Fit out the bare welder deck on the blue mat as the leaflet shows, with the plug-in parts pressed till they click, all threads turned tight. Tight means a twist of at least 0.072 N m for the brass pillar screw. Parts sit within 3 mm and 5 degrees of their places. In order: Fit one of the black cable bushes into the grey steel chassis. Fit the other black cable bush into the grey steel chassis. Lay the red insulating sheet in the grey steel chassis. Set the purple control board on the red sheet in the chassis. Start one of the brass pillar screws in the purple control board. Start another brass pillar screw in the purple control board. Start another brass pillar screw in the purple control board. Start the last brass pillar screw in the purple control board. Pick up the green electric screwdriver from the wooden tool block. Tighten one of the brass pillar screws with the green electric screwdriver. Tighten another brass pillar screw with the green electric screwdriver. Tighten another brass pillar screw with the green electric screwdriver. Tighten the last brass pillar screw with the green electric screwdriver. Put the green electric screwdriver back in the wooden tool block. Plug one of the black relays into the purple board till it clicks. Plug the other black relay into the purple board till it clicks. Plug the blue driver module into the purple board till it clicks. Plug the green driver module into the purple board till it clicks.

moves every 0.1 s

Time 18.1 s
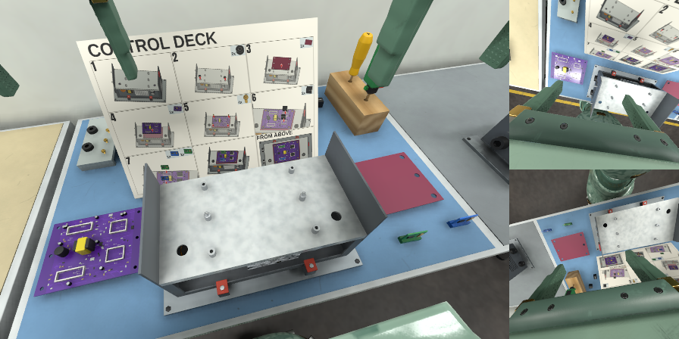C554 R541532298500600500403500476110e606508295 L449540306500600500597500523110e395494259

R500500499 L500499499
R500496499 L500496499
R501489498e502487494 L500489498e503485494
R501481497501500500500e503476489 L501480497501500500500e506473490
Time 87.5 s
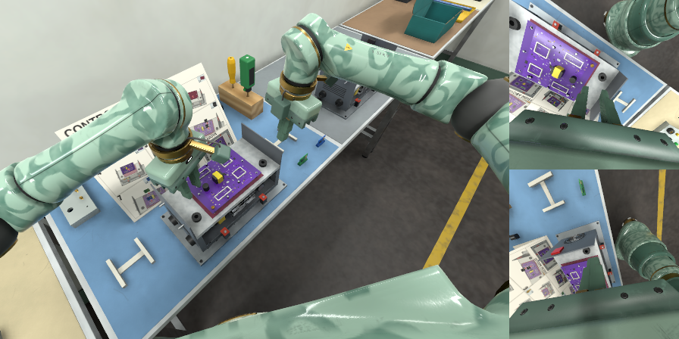C554 R515604349489599499565507425000e585558316 L465611316500600500455500411022e406575279

hold
B502498497
L500500500500499500500 B507496492
B512493486
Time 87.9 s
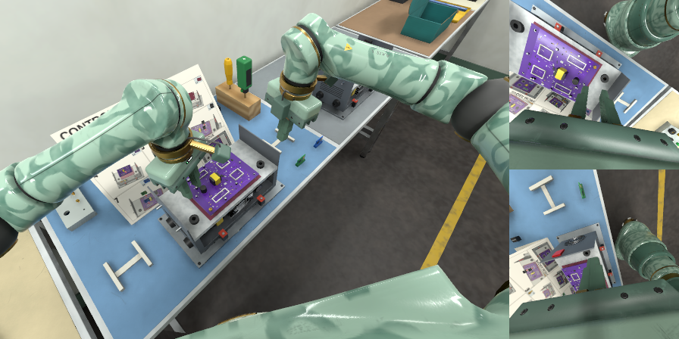C554 R515603349489599499565507425000e584558317 L465611316500600500456500410022e406575278

B515490480
B518488475
B521486472
B524485470
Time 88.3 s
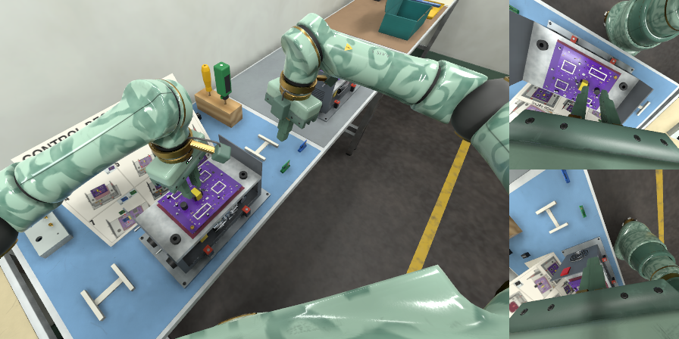C554 R515603349489599499565507425000e583558316 L465611316500600500456500410022e405575277

B524484470
B524484470
B522485471
B520487473
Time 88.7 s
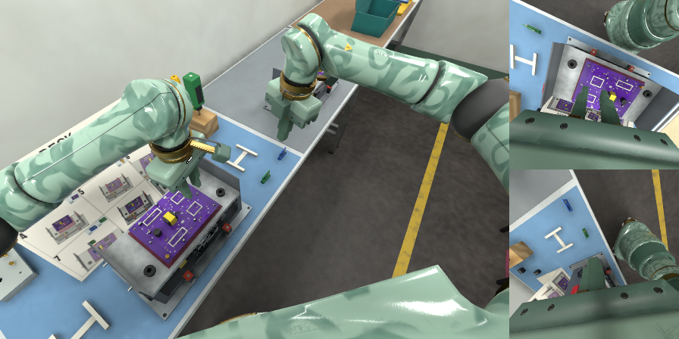C554 R515604349489599499565507425000e583558316 L464611316500600499456499410022e405575276

B518489477
B515491482
B510493488
B505496493
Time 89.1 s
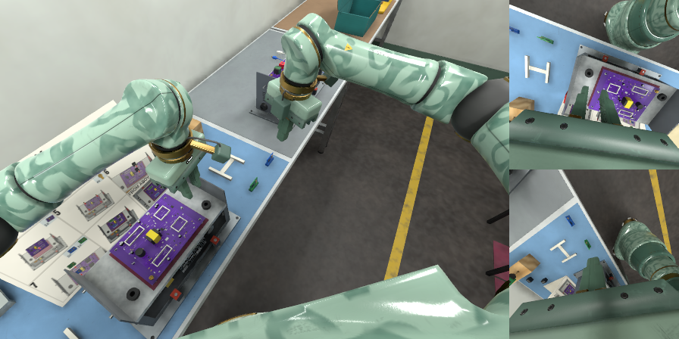C554 R515604349489599499565506425000e585558315 L465611315500600499456499410022e406575278

hold
hold
hold
hold
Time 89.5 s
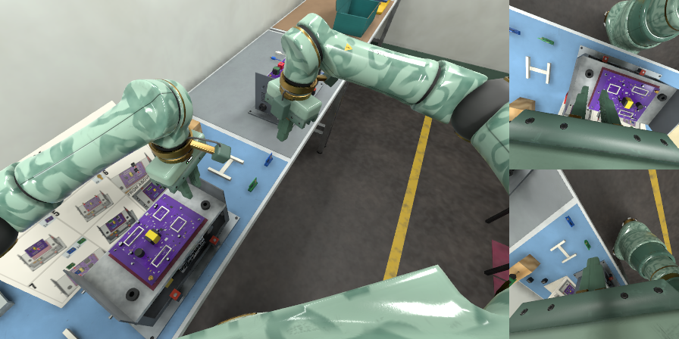C554 R515604349489599499565507425000e585558316 L465611316500600500456500410022e406575279

hold
hold
hold
L489498494
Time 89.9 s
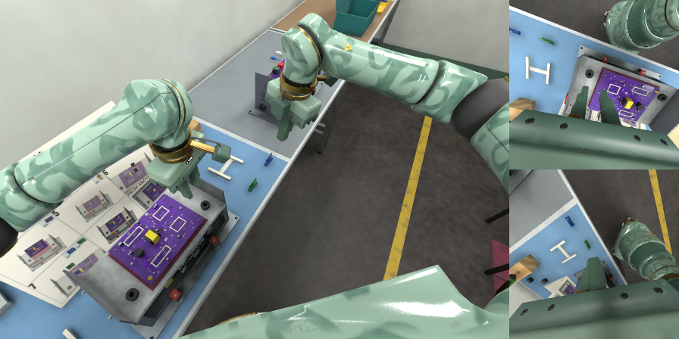C554 R515604349489599499565507425000e585558316 L464611315500600499456500410022e406575279

L476497488500498500500
L464496481500493500500
L457496477500487500500e461495473
L455496475500483500500e460494467
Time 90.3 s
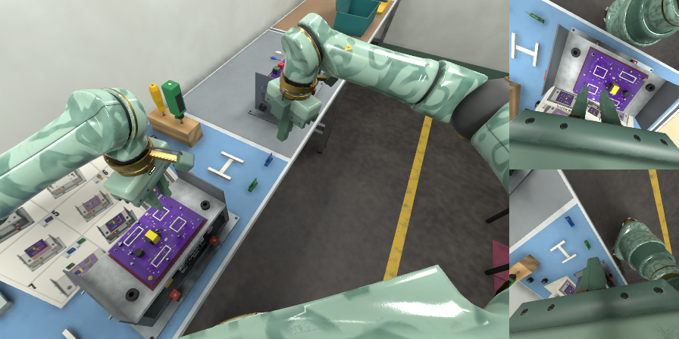C554 R515603349489599499565507425000e585558316 L448609307500600500469500405022e392573271

L453497474499481500500e461492463
L453498474499481500500
L453499473499481500500
L454500472500481500500
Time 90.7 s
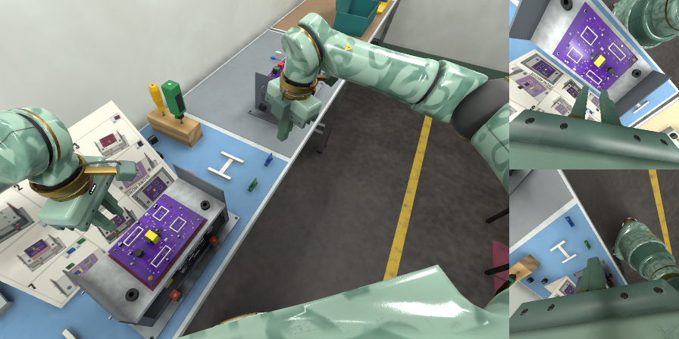C554 R515603349489599499565507425000e585558316 L428609296501600500496500400022e376569253

L454500472500480500500
L454502472499480500500
L454503472499481500500
L454504471499481500500
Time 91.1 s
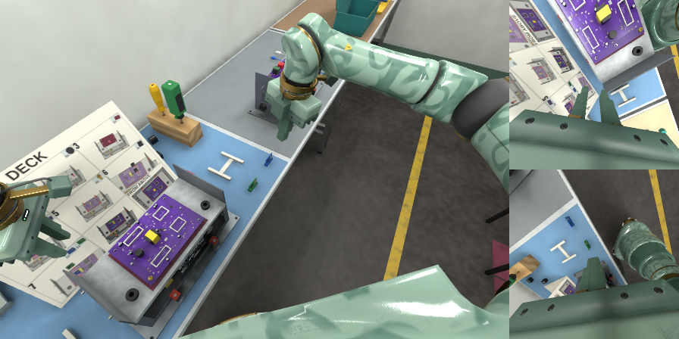C554 R515603349489599499565507425000e585558316 L408610284501600500526500403022e365561229

L454506471500481501500
L455508472500481501500
L455509473500481500500
L455512474500481500500
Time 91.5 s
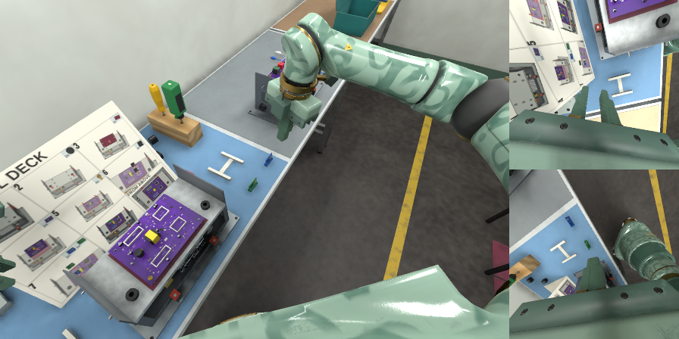C554 R515603349489599499565507425000e585558316 L388613272500600500552500415022e361544209

L455514475500481500500
L455517478500481500500
L456521481500481500500
L456525486500481500500
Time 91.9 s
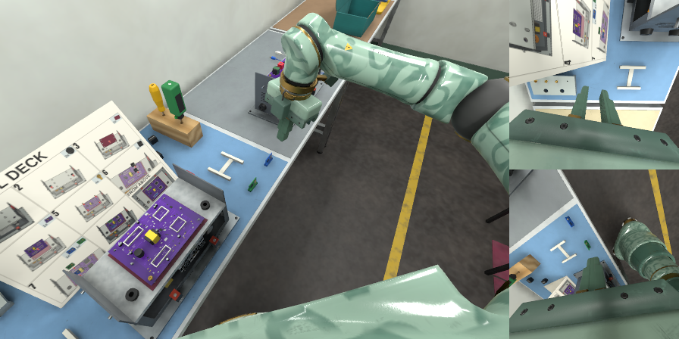C554 R515603349489599499565507425000e585558316 L368622263501600500575499433022e363532201

L456527491500481500500
L458530499500481500500
L460532506500481501500
L465533514500481500500
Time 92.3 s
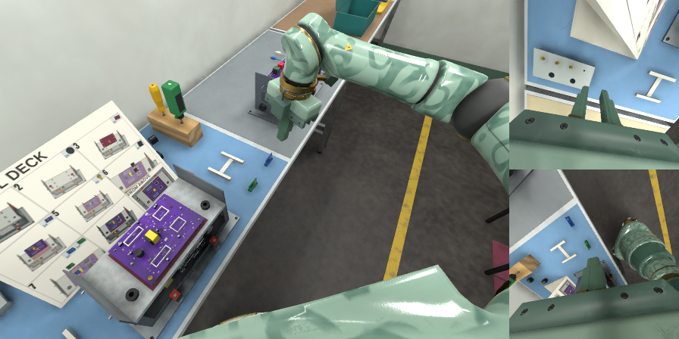C554 R515603349489599499565507425000e585558316 L350635263501600500590499457022e362538204

L469532520500483500500
L474528523500489501500
L480524522500495501500
L489519516
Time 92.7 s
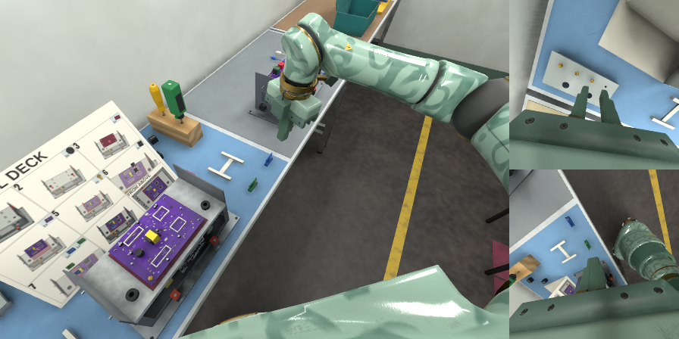C554 R515603349489599499565507425000e585558316 L339647272501600500596499471022e363555213

L497515508
L501508503
L501503501
hold
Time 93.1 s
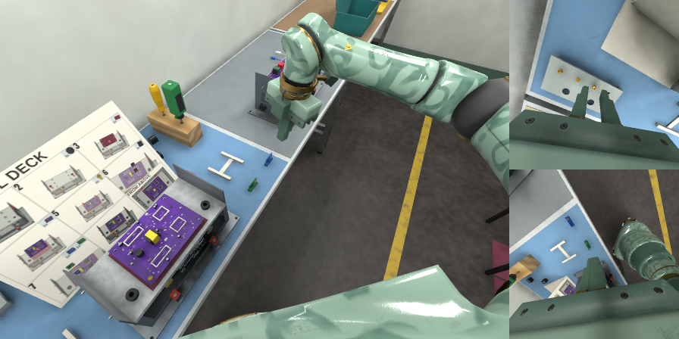C554 R515603349489599499565507425000e585558316 L339650273500600500596500470022e363559216

hold
hold
hold
L501507500500499500500
L501514501
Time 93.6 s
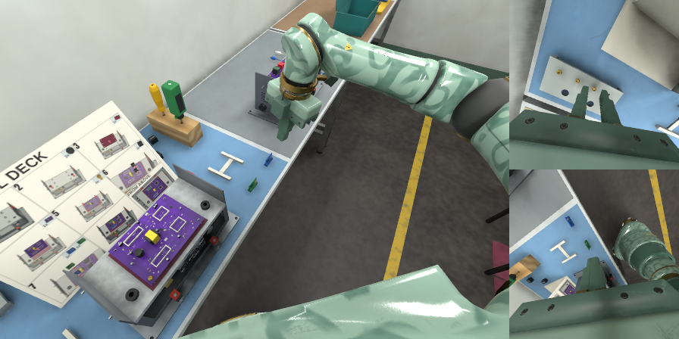C554 R515603349489599499565507425000e585558316 L339653273500600500596500471022e364560216

L501515501
L500511500
L500506499
hold
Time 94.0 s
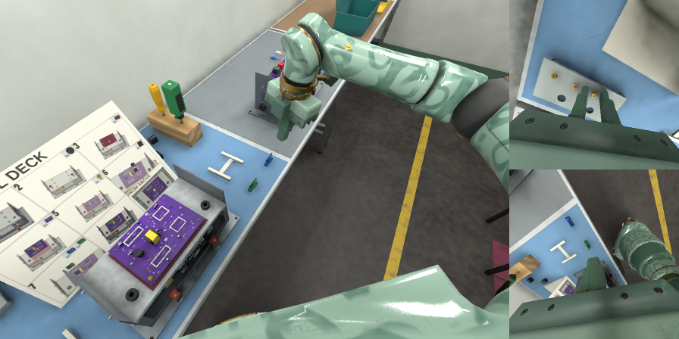C554 R515603349489599499565507425000e585558316 L339657273500600500596500471022e365564218

hold
hold
L500499500500499501478
hold
L500500500500500500500
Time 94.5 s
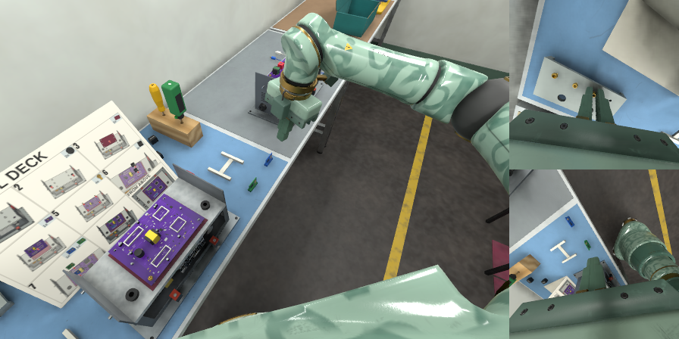C554 R515603349489599499565507425000e585558316 L339657273500600500596500472008e365564218

hold
L501493500
L501482500
L506474493500502500500
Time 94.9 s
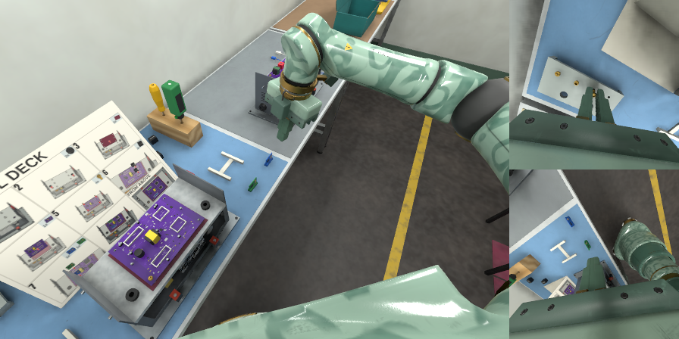C554 R515603349489599499565506425000e585558316 L339652273500600500596500471008e364561217

L516471482500505500500
L525470477500509499500
L529468477500514499500
L531467481499517499500
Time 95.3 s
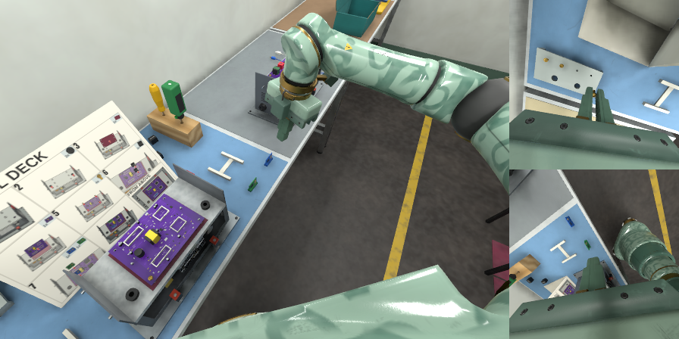C554 R515603349489599499565507425000e585558316 L350638264499600500590501456008e362545207

L533467487499518499500
L534467494500519499500
L535467499500519500500
L536467504499519500500
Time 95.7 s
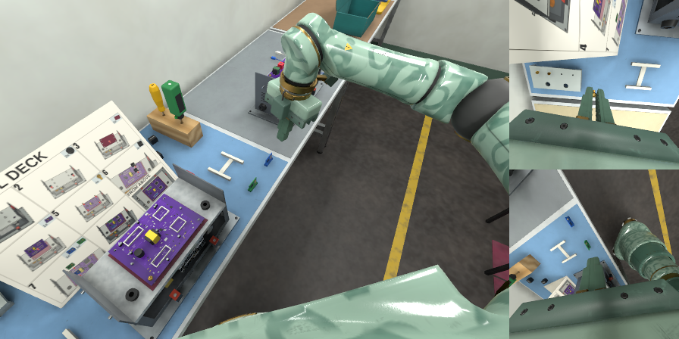C554 R515603349489599499565507425000e585558316 L365624262499600500574501433008e363532201

L537470510499518499500
L538473515500518499500
L538477519500518500500
L539481522500518500500
